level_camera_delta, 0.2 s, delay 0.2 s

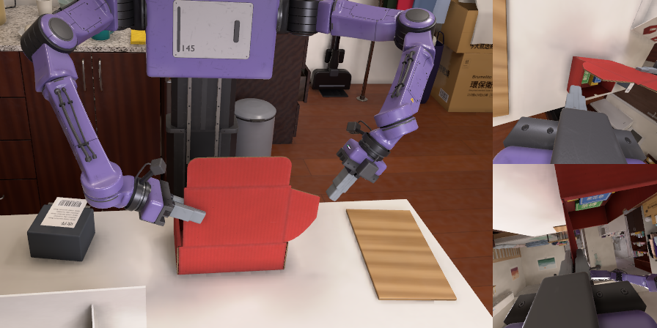R -54 704 973, 88 42 21, -22 -1 97, 9. L 245 684 1055, -53 84 -10, -83 -54 -15, 0. Base. Camera 873, 4 51 86, 100 -7 0

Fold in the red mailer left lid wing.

R500500499500500500496 L472497428497500515500 B500500500
